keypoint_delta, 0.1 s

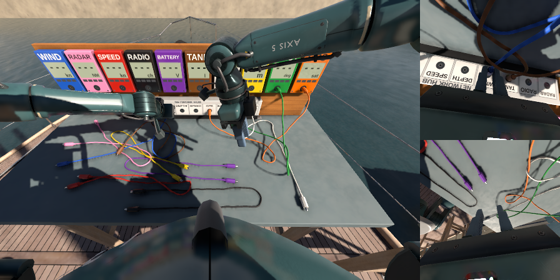R 92 298 298, 32 94 -13, 37 0 93, 31. L -183 382 513, 0 70 71, -100 -1 1, 13. Base. Head 0 46. Camera 441, 0 72 70, 100 0 0

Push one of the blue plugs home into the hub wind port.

R500500500 L500500508513500500487500500 B500500500
